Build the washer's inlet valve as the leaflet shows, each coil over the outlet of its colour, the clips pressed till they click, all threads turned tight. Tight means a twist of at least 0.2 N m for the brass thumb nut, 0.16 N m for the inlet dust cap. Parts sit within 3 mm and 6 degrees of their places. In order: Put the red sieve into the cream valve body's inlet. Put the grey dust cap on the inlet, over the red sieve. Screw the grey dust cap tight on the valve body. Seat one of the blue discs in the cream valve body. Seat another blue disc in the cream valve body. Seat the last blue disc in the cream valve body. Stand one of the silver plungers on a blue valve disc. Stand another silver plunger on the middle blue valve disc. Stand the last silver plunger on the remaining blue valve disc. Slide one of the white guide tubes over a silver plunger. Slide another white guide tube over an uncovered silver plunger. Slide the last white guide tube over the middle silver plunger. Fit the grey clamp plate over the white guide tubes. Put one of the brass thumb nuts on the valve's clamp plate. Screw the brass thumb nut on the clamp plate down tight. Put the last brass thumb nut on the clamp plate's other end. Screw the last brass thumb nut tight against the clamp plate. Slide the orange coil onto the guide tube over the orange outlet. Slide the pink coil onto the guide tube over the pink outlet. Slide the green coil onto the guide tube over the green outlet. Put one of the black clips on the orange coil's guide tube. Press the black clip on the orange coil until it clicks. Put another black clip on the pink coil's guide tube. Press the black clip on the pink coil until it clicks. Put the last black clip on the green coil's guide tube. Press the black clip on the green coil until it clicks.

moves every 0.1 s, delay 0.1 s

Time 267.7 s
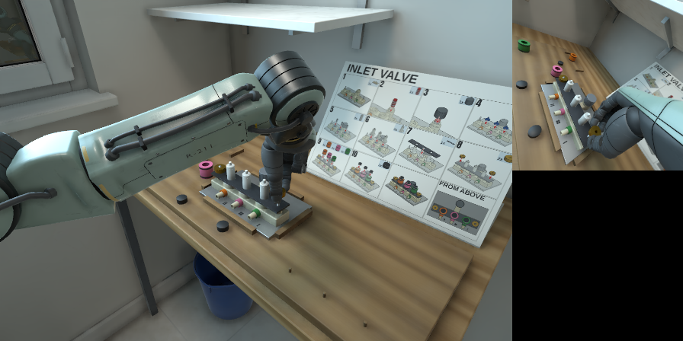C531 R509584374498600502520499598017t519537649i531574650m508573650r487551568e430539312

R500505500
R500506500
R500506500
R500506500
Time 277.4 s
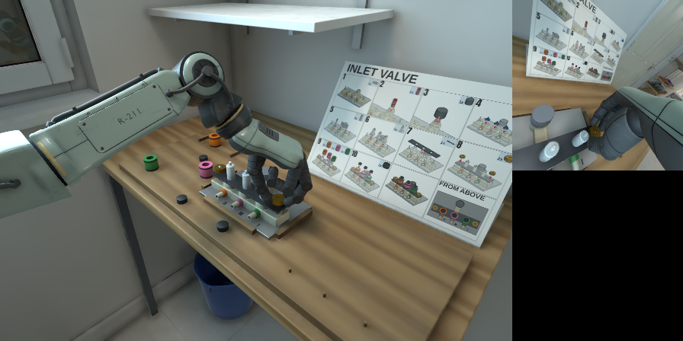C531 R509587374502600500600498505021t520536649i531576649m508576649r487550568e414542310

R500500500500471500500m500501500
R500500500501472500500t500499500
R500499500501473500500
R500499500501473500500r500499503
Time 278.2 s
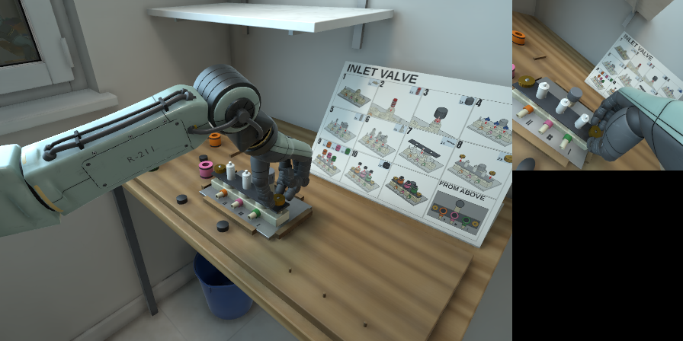C531 R509587374502600501556498583024t520534648i531577650m508578650r487549576e418541309

R500499500500468501500t500504500
R500499500500472501500i500496500m500496500
R501500500501484501500t500503500i500496500m500501500
Rt500499500i500499500m501500500
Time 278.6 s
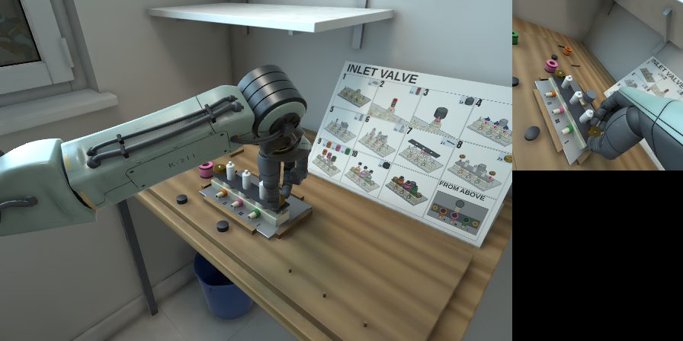C531 R509587374501600502521498598019t520536649i531574650m508575650r487548580e428539311

Rt499504499m500498499r500500499
R499500500500505500500t500509498i499498499m500495499r500500496
R500500500499518500500i499497499
R500500500499529500500i499496499r500500496
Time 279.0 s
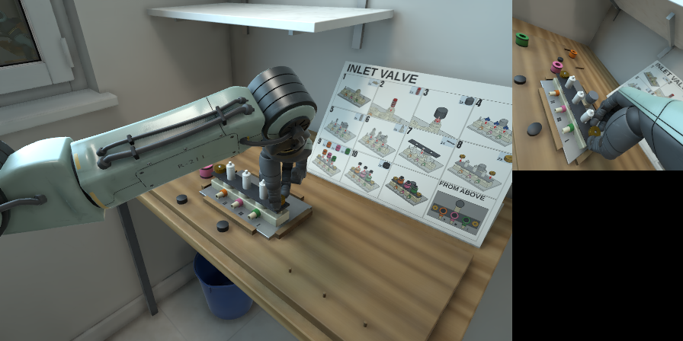C531 R509587374501600502532498595017t520538648i531573650m508575650r487548577e425540311

R499500500500532500500t500508498m500495498r500500497
R499500500501530499500t501510498i499496499m500494498r500500497
R500500500500529499500t501511497i499495498m500493497r500500497
R500500500500528500500t502511497r500501497
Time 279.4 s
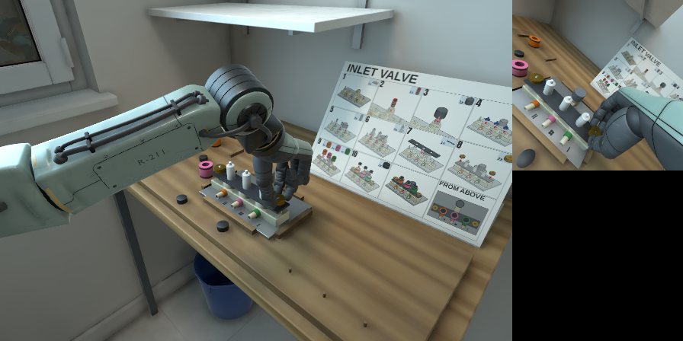C531 R509587374501600501572498569016t519538648i530573650m508575650r487548573e415542308

R500500500500527500500m499493497r500501497
R500500500500526499500r500501497
R500500500500527499500
R500499500500528500500r500501498
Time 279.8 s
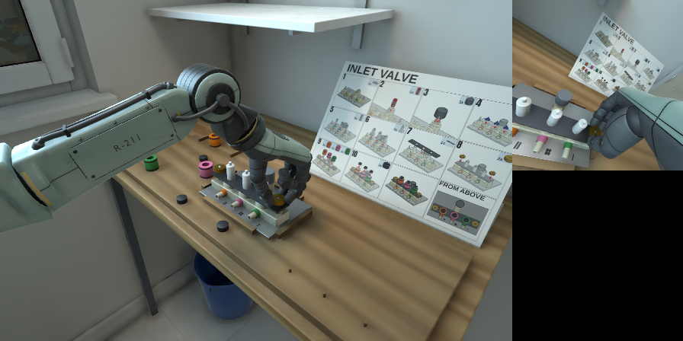C531 R509587374502600501592498539016t520539648i531573649m508574650r487550569e413542308

R500500500499528500500
R500500500499529500500i499494499r500502499
R500500500500531500500
R500499500500522500500
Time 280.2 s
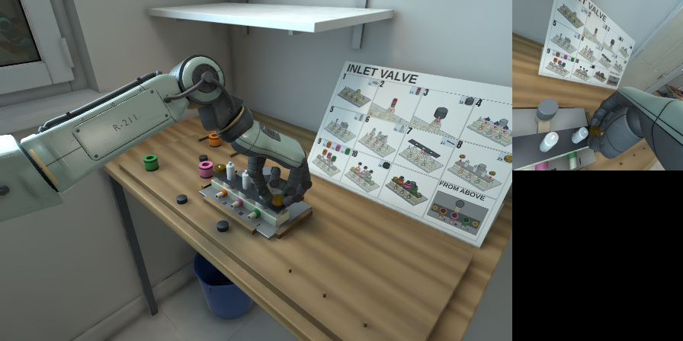C531 R509587374502600500599498489015t520539648i531573650m508574650r487552567e416541313

R500499500500509500500
Rt501510497i499495498m500495498
Rt501507498i499497499m500496499
R500500499m500497499
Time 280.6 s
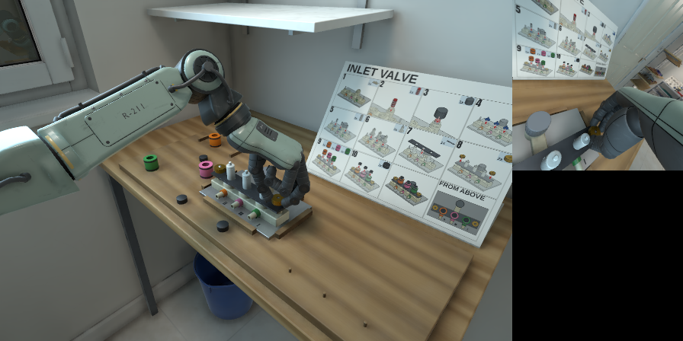C531 R509587374502600500598498481016t520538648i531573650m508574650r487552567e417541314

Rt500503499i500498499m500498499
R500500499499499500500t500501500i500499500m500500499
R500500499500490500500t500499500i500501500m500501500
R500500499500477501500
R500500499500470500500i500501500m500501500
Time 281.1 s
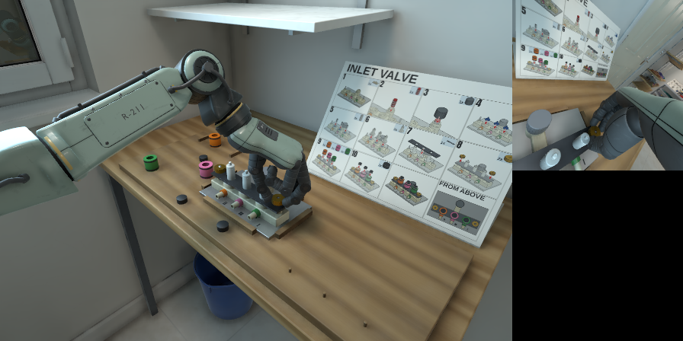C531 R509587374502600500600498493019t520536649i531574650m508575650r487552567e416541312

R499500500500470500500t500499500i500502500m500502500
R500499500501472500500t500498500i500502500
R500500500501472500500i500502500m500502500
R500500500501473500500t500499500i500501500
